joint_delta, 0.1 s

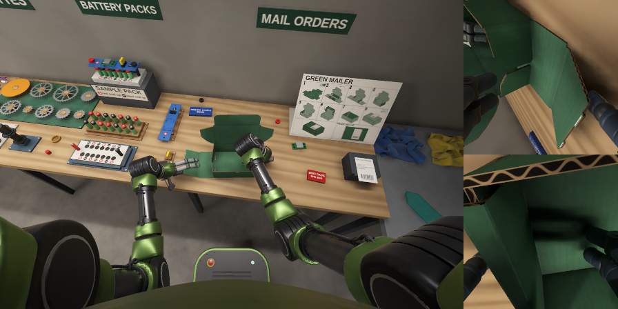R joints -21 11 79 -39 -94 -62, 556 -117 19, 26 4 -97, 4 100 5, 86, tips 0 -52 145, 12 52 146, -12 51 147. L joints 14 -6 100 14 -78 -87, 501 185 57, 41 -72 -56, -1 61 -79, 85, tips 0 51 145, 12 -51 146, -12 -51 146. Torso joints 749. Base. Head 0 60. Camera 95 0 878, 50 0 -87, 0 -100 0

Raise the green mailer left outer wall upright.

R490507469485505519504t500501500i500510501m500500500 L463526470505510537500t500500500i500501500m500500500 T499
